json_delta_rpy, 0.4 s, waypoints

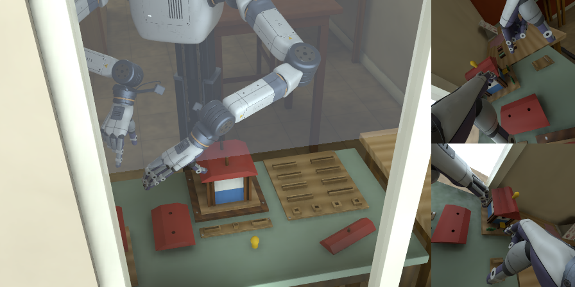R 558 25 200, 0 0 -100, 100 0 0, 66, tips 15 -9 124, 15 100 125, 6 43 74, -10 40 66, -21 39 59. L 603 189 168, 1 -10 -99, -61 79 -9, 96, tips 15 36 106, 21 -130 107, 4 -131 108, -13 -131 105, -31 -125 83. Base. Camera 1617 663 1066, -77 -27 -57, -30 95 -4

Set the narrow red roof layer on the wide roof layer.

{"right": {"position": {"x": -0.1, "y": 0.1, "z": 0.0}, "thumb": {"thumb_x": 0.1, "thumb_y": -0.1, "thumb_z": 0.3}, "index": {"index_x": -0.1, "index_y": 2.1, "index_z": -0.2}, "middle": {"middle_x": 0.0, "middle_y": 0.0, "middle_z": -0.4}, "ring": {"ring_x": 0.0, "ring_y": 0.0, "ring_z": 0.1}, "little": {"little_x": 0.2, "little_y": 0.1, "little_z": 0.0}}, "left": {"position": {"x": 25.6, "y": -14.9, "z": -69.2}, "rotation": {"roll": 2.7, "pitch": -1.6, "yaw": -9.8}, "thumb": {"thumb_x": 0.0, "thumb_y": -0.1, "thumb_z": 0.0}, "index": {"index_x": -0.1, "index_y": 0.0, "index_z": -0.1}, "middle": {"middle_x": -0.2, "middle_y": -0.1, "middle_z": 0.0}, "ring": {"ring_x": -0.1, "ring_y": -0.2, "ring_z": -0.1}, "little": {"little_x": 0.0, "little_y": -0.2, "little_z": -0.3}}}
